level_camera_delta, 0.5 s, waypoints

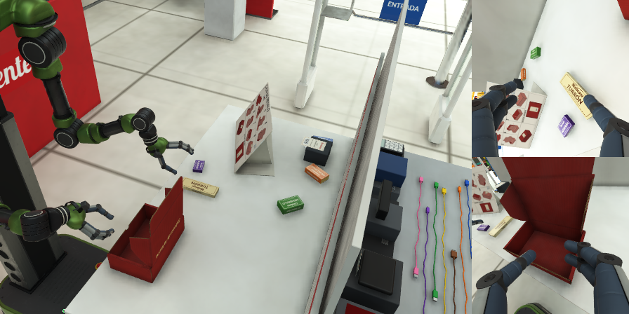R -370 1052 859, 79 58 19, 16 11 -98, 43, tips 0 -31 145, 12 30 147, -12 29 147. L -162 1072 1221, 82 57 -5, -56 80 -20, 103, tips 0 61 146, 12 -59 146, -12 -59 147. Base. Camera 1261, 4 65 76, 100 -6 0

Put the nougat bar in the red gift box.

R500500500500500500501t500500500i500500500m500500500 L525530528558576513501t500500500i500500500m500500500 B500500500
